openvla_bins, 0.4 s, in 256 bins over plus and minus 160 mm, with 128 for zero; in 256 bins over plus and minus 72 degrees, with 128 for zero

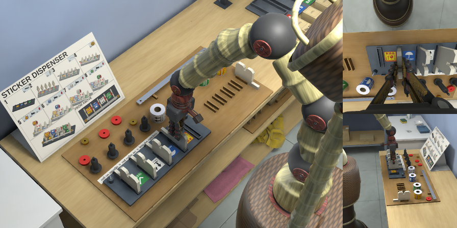R 22 64 1715, -5 58 81, -68 57 -46, 11. Base. Camera 1492, -1 -62 -79

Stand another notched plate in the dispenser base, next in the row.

127 130 133 125 130 126 1 128 128 128
